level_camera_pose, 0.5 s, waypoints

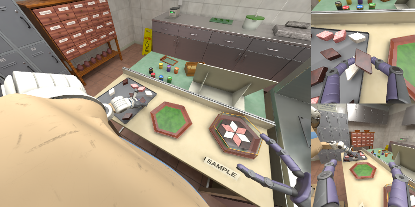R 295 332 75, -59 7 81, 81 2 59, 126, tips 0 -74 146, 0 74 147. L -93 556 452, 33 68 65, 89 0 -46, 36, tips 0 26 146, 0 -26 147. Base. Head 44 52. Camera 631, 0 79 61, 100 0 0
R574583269441507581581502559126t500500500i500500500 L477639363533568565589500454036t500500500i500500500 B500500500 E500500

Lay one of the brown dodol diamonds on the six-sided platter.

L501640347551568553572500430021t500495499i500508498
